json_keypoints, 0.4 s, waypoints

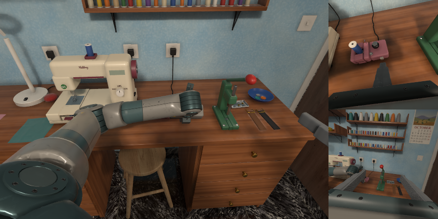R 583 -18 324, 61 79 -7, 79 -62 -5, 128. L 654 420 28, 45 41 -79, 67 -74 -1, 0. Camera 120 59 573, 59 53 -61, 66 -75 0
{"right": {"points": [509.9, -112.7, 333.1, 525.2, 27.3, 328.3, 641.5, -63.8, 320.3]}, "left": {"points": [599.3, 370.9, 122.9, 660.3, 412.9, 28.0, 647.0, 427.8, 28.1]}}

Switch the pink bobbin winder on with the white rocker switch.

{"right": {"points": [510.0, -112.7, 332.9, 525.2, 27.4, 328.3, 641.6, -63.7, 320.3]}, "left": {"points": [605.8, 381.3, 120.0, 667.6, 421.9, 25.0, 654.3, 437.0, 25.0]}}
